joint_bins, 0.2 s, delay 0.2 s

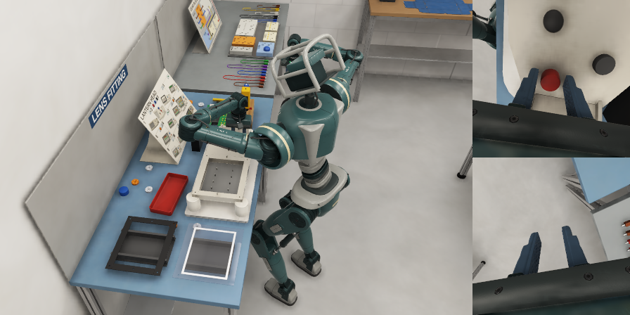R joints 107 80 -97 105 -84 99 -83, 400 -422 168, 0 0 -100, 95 31 0, 32. L joints 103 33 -99 126 98 -83 34, 329 84 117, 1 0 -100, 84 54 1, 37. Torso joints 379. Base. Camera -661 1185 1364, 50 -54 -68, -75 -66 -2

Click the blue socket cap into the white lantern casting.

128 128 128 128 128 128 127 73 131 149 131 122 134 114 89 134 128 128 128 128
